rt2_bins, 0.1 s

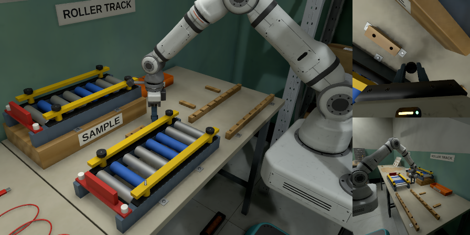R 623 196 51, 1 0 -100, 73 -69 0, 29. Base. Camera -51 850 622, 55 -65 -52, -75 -66 2

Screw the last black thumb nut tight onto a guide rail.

0 122 135 145 127 128 148 212 128 128 128
